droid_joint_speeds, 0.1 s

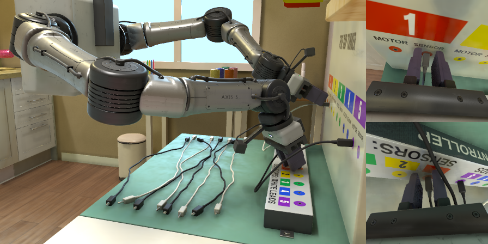R joints 72 35 -80 80 70 -61 13, 671 -177 60, 38 24 -89, -54 84 0, 20. L joints 102 15 -124 79 31 -48 -76, 748 79 173, 89 -2 -45, -3 -100 0, 20. Torso joints 377. Base. Camera 628 -980 323, -26 94 -22, 96 27 1

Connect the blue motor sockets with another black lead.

[0.06, 0.06, 0.04, 0.10, 0.03, -0.09, 0.03, 0.78, 0.08, 0.07, 0.02, 0.22, 0.00, -0.12, 0.03, 0.73, 0.001, 0.000, 0.000, 0.00]
